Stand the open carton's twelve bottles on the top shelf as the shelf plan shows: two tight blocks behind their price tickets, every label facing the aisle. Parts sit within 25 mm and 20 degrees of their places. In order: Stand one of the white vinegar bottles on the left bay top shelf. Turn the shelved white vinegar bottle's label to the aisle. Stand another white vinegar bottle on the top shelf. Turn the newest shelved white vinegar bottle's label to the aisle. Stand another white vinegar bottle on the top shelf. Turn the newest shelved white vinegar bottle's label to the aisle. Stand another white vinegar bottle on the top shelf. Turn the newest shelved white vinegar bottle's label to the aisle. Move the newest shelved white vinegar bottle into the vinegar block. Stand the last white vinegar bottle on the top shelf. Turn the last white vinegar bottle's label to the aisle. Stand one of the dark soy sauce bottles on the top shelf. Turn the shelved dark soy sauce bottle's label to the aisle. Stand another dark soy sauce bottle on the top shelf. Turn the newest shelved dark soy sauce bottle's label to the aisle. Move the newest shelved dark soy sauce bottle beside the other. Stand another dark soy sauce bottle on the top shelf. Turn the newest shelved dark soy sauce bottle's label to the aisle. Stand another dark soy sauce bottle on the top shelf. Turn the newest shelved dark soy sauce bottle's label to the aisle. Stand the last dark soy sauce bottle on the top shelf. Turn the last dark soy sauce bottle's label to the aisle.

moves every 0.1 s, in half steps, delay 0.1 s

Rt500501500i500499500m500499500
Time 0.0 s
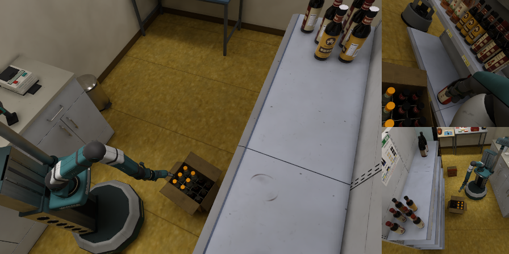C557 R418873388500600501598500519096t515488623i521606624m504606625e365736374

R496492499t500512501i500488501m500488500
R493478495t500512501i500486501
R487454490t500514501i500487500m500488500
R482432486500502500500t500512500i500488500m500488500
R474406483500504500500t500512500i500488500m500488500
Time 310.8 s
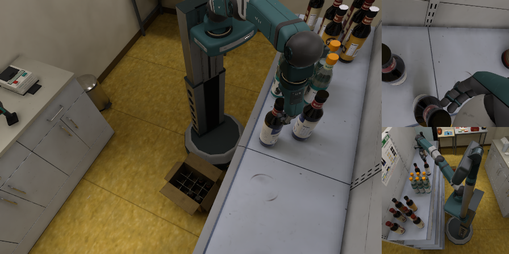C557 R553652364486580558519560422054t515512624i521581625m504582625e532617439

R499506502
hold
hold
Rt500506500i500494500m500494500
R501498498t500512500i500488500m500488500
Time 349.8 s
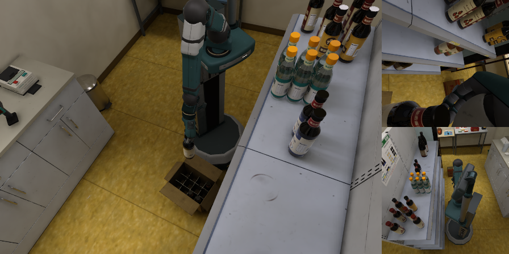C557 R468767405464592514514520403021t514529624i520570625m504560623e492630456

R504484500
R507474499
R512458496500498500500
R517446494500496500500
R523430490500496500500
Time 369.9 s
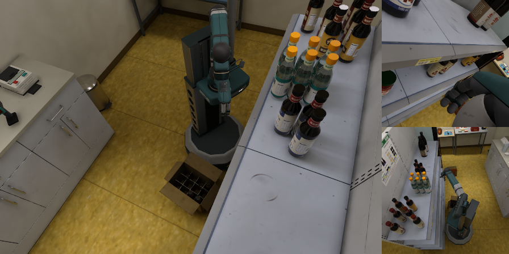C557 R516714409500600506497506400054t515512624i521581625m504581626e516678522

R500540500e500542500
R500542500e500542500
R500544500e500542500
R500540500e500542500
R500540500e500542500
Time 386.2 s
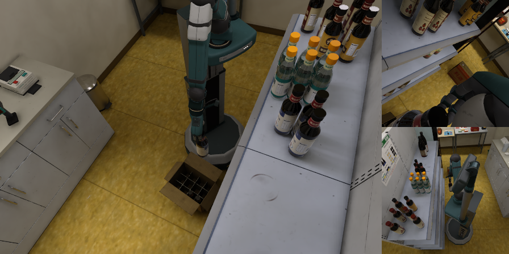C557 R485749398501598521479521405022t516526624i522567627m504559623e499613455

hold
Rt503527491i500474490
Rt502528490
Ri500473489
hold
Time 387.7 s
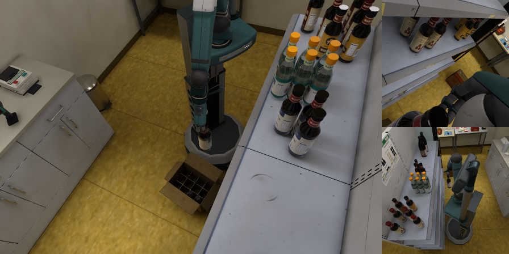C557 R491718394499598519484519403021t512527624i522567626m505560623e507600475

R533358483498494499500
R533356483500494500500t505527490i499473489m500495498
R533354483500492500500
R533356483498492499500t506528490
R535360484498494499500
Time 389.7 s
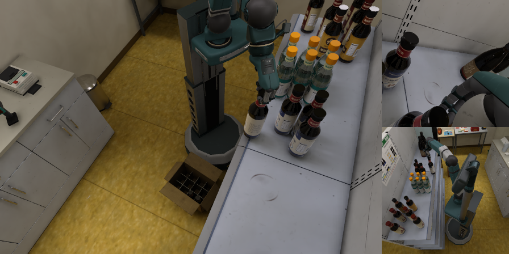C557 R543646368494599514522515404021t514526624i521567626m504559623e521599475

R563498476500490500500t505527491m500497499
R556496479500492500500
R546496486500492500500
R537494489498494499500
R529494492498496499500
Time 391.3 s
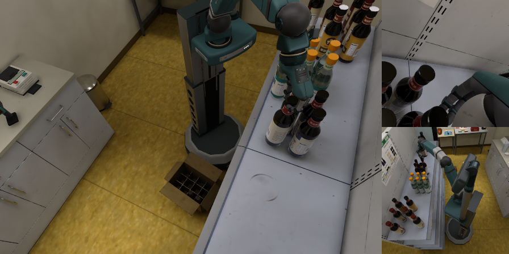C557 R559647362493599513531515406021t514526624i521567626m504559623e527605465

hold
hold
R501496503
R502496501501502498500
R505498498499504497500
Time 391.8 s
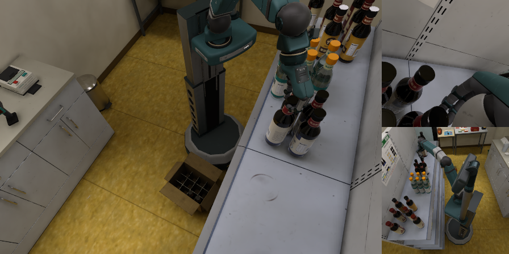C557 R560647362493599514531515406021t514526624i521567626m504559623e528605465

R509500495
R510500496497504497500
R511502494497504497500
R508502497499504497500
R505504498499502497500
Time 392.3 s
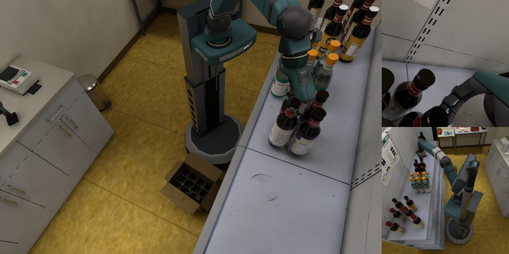C557 R562649360496599512528513405021t514526624i521567626m504559623e528606464

R503504499
R502506501t506526491m501498499
R499502502
R499498502
R499498502
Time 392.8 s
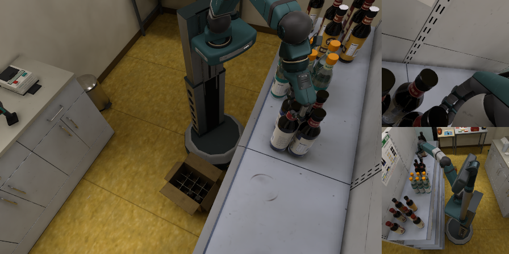C557 R563651359497599512528512405021t516526624i521567626m504559623e528606464

hold
Rt503527491
hold
R500494500
hold
hold
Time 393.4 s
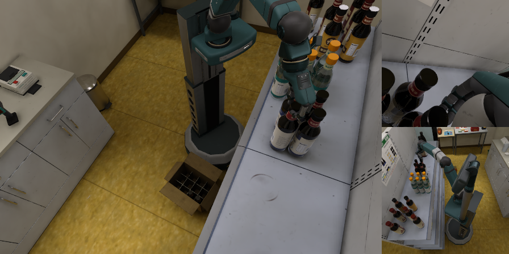C557 R562651359497599512528512405021t515526624i521567626m504559623e528606464

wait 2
R500502504t503518495i500482494m500499500
Rt501504499i500496499
Rt500499500i500502500m500502500
R502500501t500497500i499503500m500504500
R503494499t500494500i499505500m500508501
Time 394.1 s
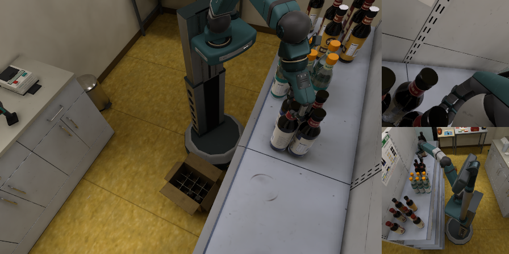C557 R562651359497599511528512405025t515524624i521569626m504560623e528606465

R502482501501502498500t500484499i500515498m500516501
R499466502503508497500t500488500i500512499m500523501
R497456501507518492500t500494500i500507499m500518500
R496466499515538484500i501500500m500506500
R494482498522558477500i500499500m500499501
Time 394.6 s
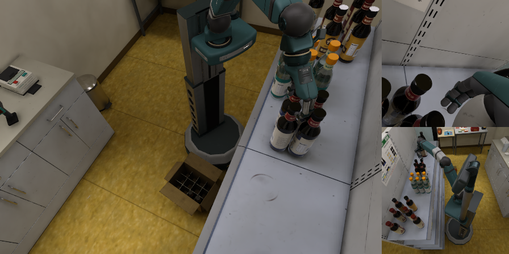C557 R563644360502599515519514403057t515512624i521582625m504585624e529608462

R494490500526570474500m500497501
R493492501526576474500
R492492503525578475500
R492494503526576478500
R493494501525578480500
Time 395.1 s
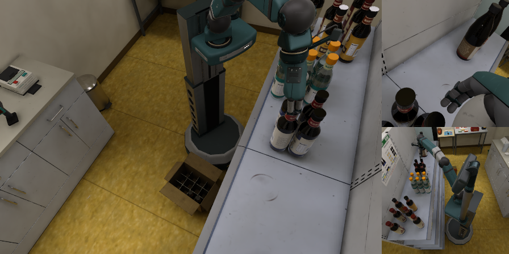C557 R562641360539589523463538415054t515512624i521582625m504582625e529612456

R495496502524578482500
R497494503521580485500
R498496506520580487500
R498496506520580488500
R498498506519582490500
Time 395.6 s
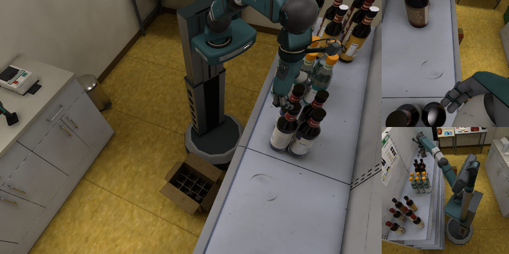C557 R562639361562579502426559468054t515512624i521582625m504582625e530616452

R500500506516582491500
R501500507514582493500
R501500507511580494500
R504500506509580495500
R504502506507580494500
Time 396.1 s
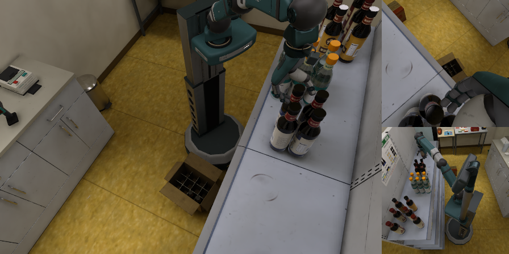C557 R562639361555576466431565532054t515512624i521582625m504582625e533618451

R504500506504578495500
R504498506502566494500
R503500503501548496500
R502500501501526498500
hold
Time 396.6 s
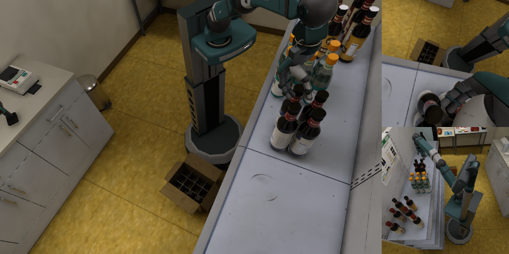C557 R562639361531575442463566565054t515512624i521582625m504582625e535618451

hold
hold
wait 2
R499502497
hold
hold
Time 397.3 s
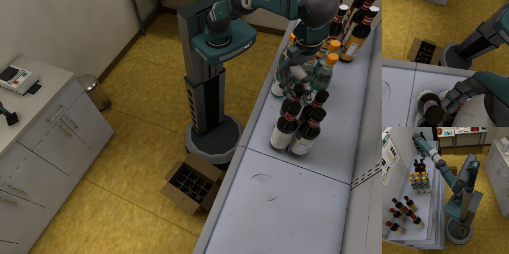C557 R562639361530575442463566566054t515512624i521582625m504582625e535618451

hold
R501516498504500501500
R501536498507500503500
R500552496509500504500
R500554496507500503500
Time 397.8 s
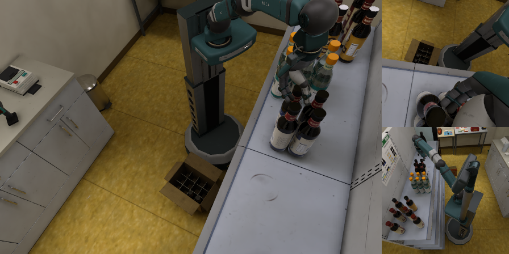C557 R563644360530578444463563568054t515512624i521582625m504582625e535619450

R499546497506500502500
R498532499
R500518500
hold
hold
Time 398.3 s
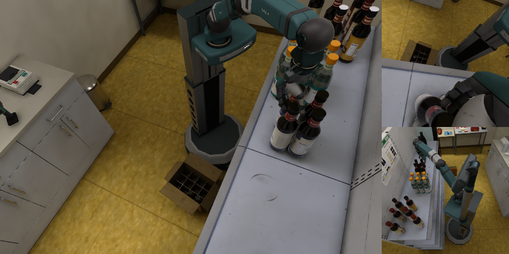C557 R562653360529580447462560570054t515512624i521582625m504582625e535619450

hold
Rt500512500i500488500m500488500
hold
Rt500511500i500488500m500488500
Rt500499500i501500500m500499500
R498500499t500504499i500499500m500498499
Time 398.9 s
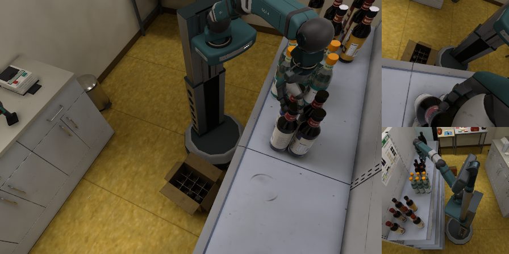C557 R562653360529580447462560570037t515519625i521571626m504572626e535618451

Rt501510498i500496499m500497498
Rt501514497i500493498m500496498
Rm500495498
Rt501514497i500492498m500493498
R500500500498496499500i499492499
R498500499498484499500t501513498m501493499
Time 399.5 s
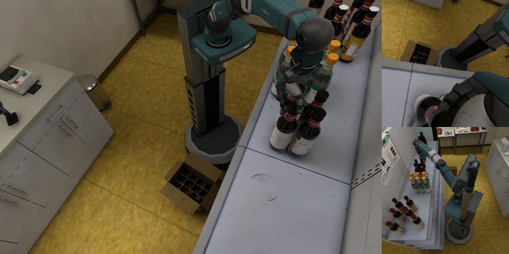C557 R562653360529580448461560570035t515521624i521571625m504572625e535618451

R497500497500468500500m501494499
R496500494500450500500
R497500492498438499500
R496500494498430499500
R496500494498428499500t498514497
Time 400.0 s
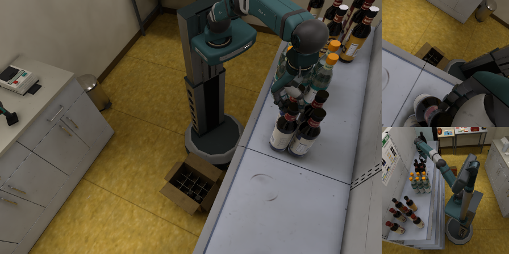C557 R562653360549580466434560546035t517520625i521571625m504571625e533619450

R497500492498428499500
R499500491498428499500
R499500491498430499500
R501500492498436499500
R500500494498452499500
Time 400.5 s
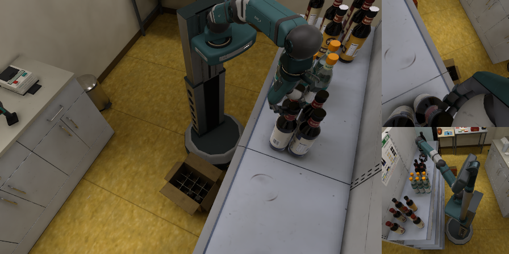C557 R562653360560580502420560498035t516521625i521571625m504571625e532625444

R502500494498468499500
R501500496498484499500
hold
hold
Rt499510498i500494499m501496499
Rt499503500i500498500m500499500
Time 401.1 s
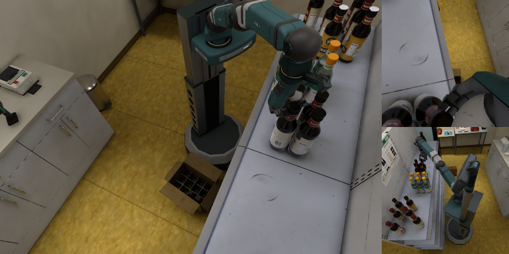C557 R562653360559580511421560486037t516519625i521571626m504571625e533628442

Rt500499500i500501500m500501500
Rt500497500i500503500m500504500
R500496500498500499500t500496500i500505500m500506500
R500486500496500499500t500492500i500511500m500509500
R499468502488500497500t500494500i500508500
R499452502483500495500t499497500
R498442506481504494500
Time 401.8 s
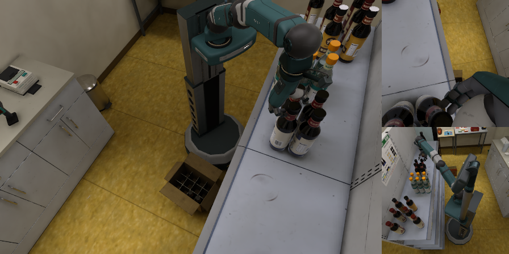C557 R562650359560580508422560484053t516512625i521581626m504580625e532625444

R499446504483514493500
R500464504492536493500
R500484504501556492500
R500494504506568491500
R501498507508574490500
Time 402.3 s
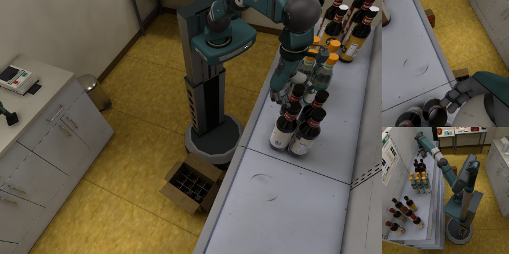C557 R562639360563576481423564501055t515512625i521582626m504582625e531615453

R503500508509574493500
R504502506509574493500
R505502504509576493500
R506500502509572495500
R503500503508558497500
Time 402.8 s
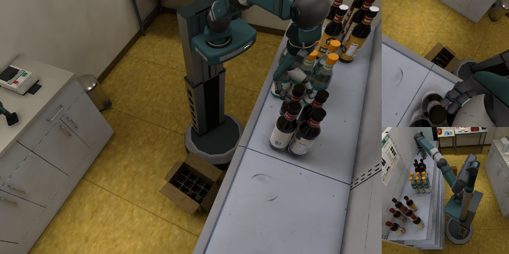C557 R562639360546574452443567548055t515512625i521582626m504582625e533616453

R504502501505542498500
R502500501503522499500
hold
hold
R499500502500500500500
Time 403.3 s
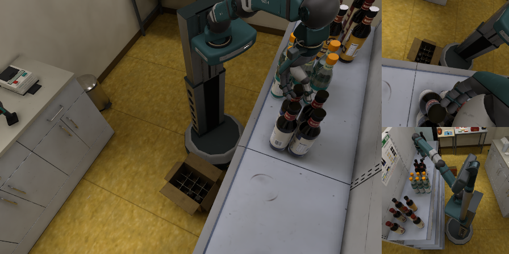C557 R562639360530576442463565566055t515512625i521582626m504582625e535620449

hold
R500500500
R498502499
R498516499502500501500
R500534500506500502500
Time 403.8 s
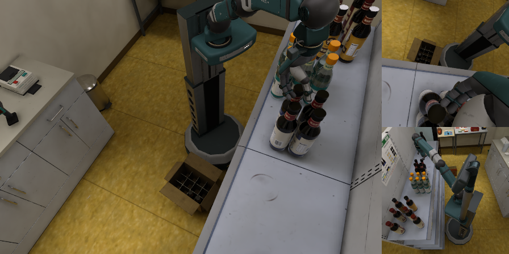C557 R562639360530576442463565566055t515512625i521582626m504582625e535619450

R501548503509500504500
R501556503509500504500
R500548500506500502500
R499534502
R499516502
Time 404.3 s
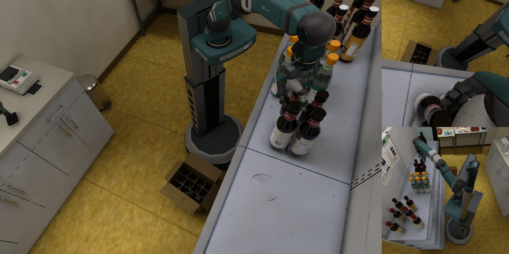C557 R562652360529580447462560570055t515512625i521582626m504582625e534618451

hold
hold
R498500499t500507500i500494500m500494500
Rt500513500i500488500m500488500
Rt500513500i500488500m500488500
Rt500511500i500489500m500489500
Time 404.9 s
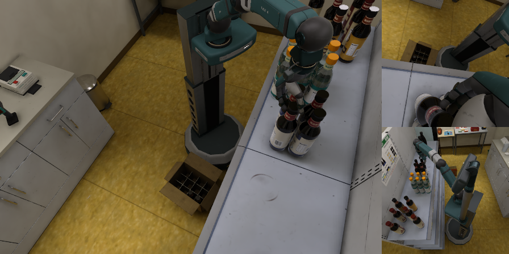C557 R562653360529580447462560570039t515519625i521573626m504573625e534617452

Rt500503498i500500499m500501499
Rt501508497i500498498m501500498
Rt501514496i500495498m501499498
Rt501512498
Rt500512498i499493499m500495499
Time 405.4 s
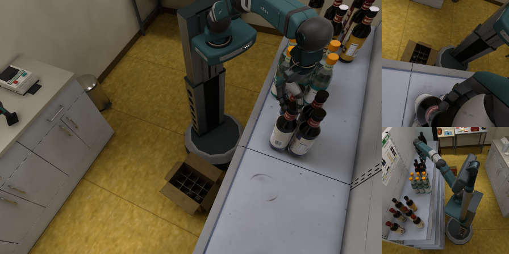C557 R562653360528580447462560570036t515521624i521572625m504573625e534617452

R500500500500496500500
R498502499500486500500
R499500497498474499500
R497500497498456499500
R495500496498442499500
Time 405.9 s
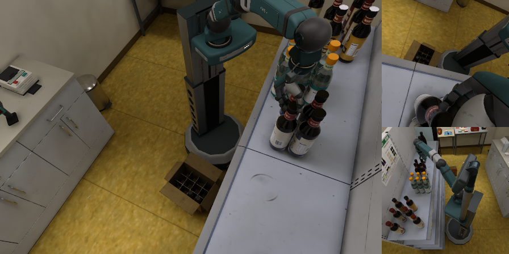C557 R562653361538580453450560562035t516521624i521571625m503572625e534617452

R494500493500434500500
R497500492498430499500
R497500490498428499500
R499500493498428499500
R499502493498432499500
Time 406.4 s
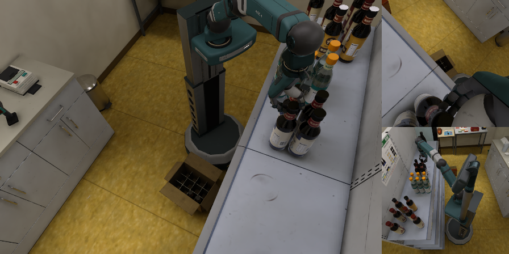C557 R562653361558580485423560521035t516521624i521572625m503572625e532620448

R501500492498440499500
R500500494498454499500
R500502494498470499500
R501500498500484500500t498512498i500493499
R501500498
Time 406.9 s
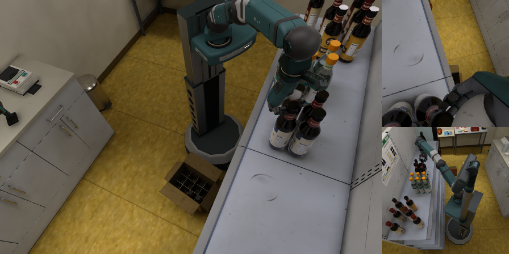C557 R562653360560580507421560491035t516521624i521572625m503572625e532625444

hold
hold
R501500498498500499500t499510498i500495499m501498500
Rt500503500i500498500m500499500
Rt500499500i500501500m500501500
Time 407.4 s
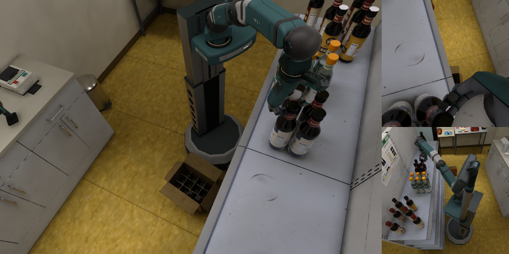C557 R562653360560580507421560491036t515520625i521571625m503572625e532625444

Rt500497500i500503500m500503500
Rt500495500i500505500m500506500
R500496500t500492499i500510500m500508500
R499480502496500499500t500494500i500507500
R499466502492500499500
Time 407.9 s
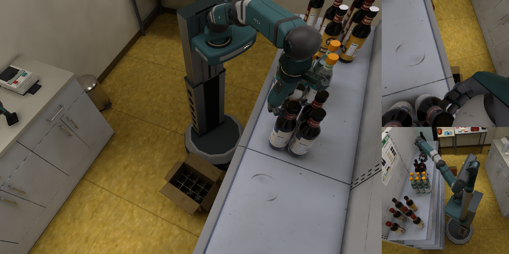C557 R562652360560580507421560491051t515514624i521579625m503579625e532625444

R496452505488498497500
R490446509486494497500m501500501
R472458521489482500500t500501500
R452476535495468502500
R433488549496452505500
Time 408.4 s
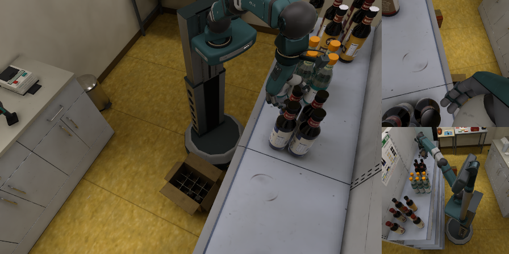C557 R556641364560580507424560475054t515512625i521581625m504581626e528614453

R420494561497440507500
R416498570497434507500
R421498574494432509500
R430498573486436509500
R437498572477440510500
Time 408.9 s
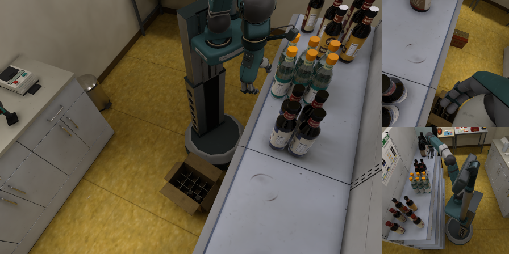C557 R536641383542585531447551433054t515512625i521581625m504581626e518599476

R442496576469442513500
R445496579463440518500
R445496584458440524500
R450498583458442529500
R462500569468456526500
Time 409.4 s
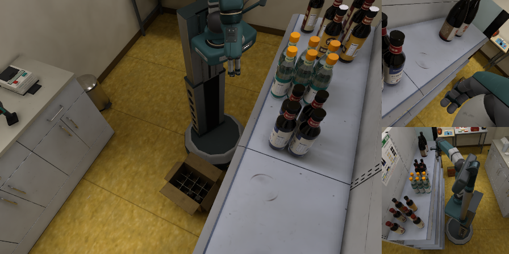C557 R521640403511598514486516402054t515512625i521581625m504581626e515592513

R475500546479470520500
R486500520489484511500
R494502504
hold
hold
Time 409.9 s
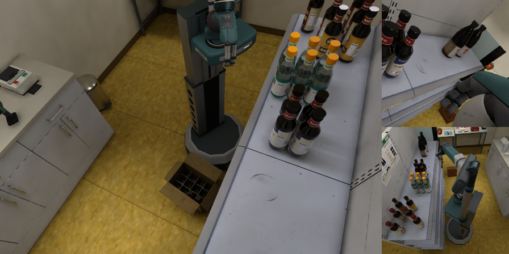C557 R518641409500600505499505400054t515512625i521581625m504581626e515593524

hold
R500502500
R500508500e501508498
R500516500500500500500e501518498
R500522500e501526498
R500528500e501530498
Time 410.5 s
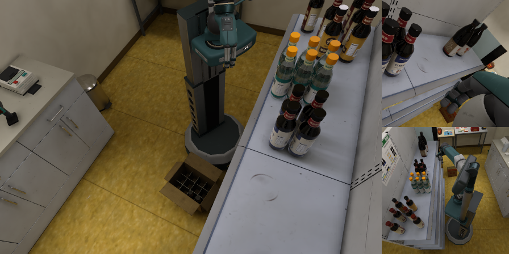C557 R518644409500600505499505400054t515512625i521581625m504581626e515596524

R500536500e501536498
R500542500e501540498
R500548500e500542500
R500552500e500542500
R500550500e500542500
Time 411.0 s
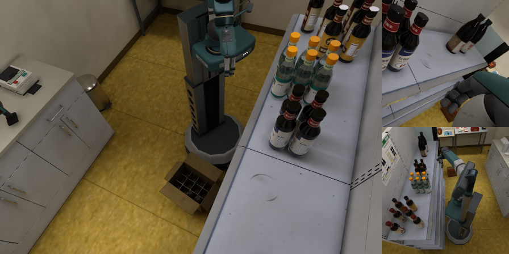C557 R518656409500600505499505400054t515512625i521581625m504581626e515607524

R500542500e501542498
R500542500e501542498
R500542500e501542498
R500544500e501542498
R500540500e501542498
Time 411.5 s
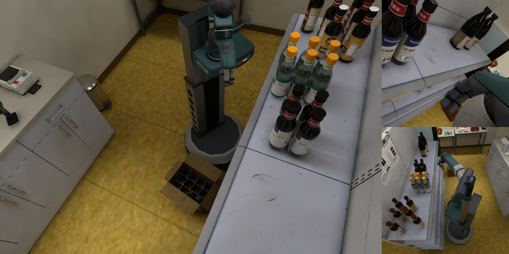C557 R518667409500600505499505400054t515512625i521581625m504581626e515618524

R500540500e501542498
R500540500e501542498
R500542500e500542500
R498542499e500542500
R498540499e500542500
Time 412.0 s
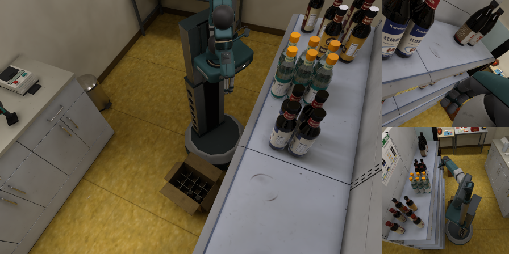C557 R518678409500600505499505400054t515512625i521581625m504581626e515629524

R500540500e501542498
R500544500e500542500
R500544500e500542500
R500542500e500542500
R500540500e500542500
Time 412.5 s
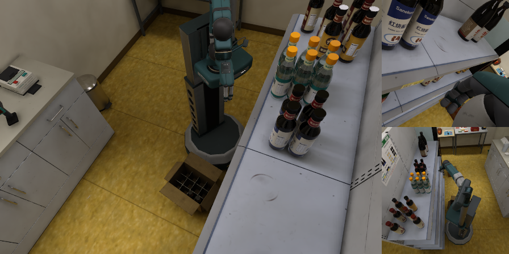C557 R518689409500600505499505400054t515512625i521581625m504581626e515640524

R500540500e500542500
R500540500e500542500
R500544500e500542500
R500544500e500542500
R500542500e500542500
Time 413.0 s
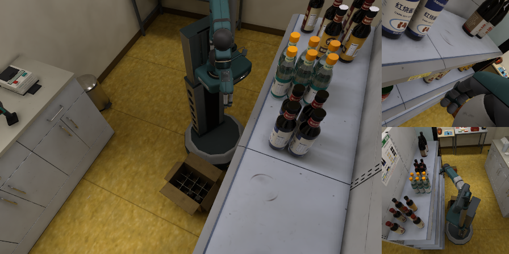C557 R518699409500600505499505400054t515512625i521581625m504581626e515649524

R500538500e500542500
R500542500e500542500
R500542500e500542500
R500542500e500542500
R500538500e500542500
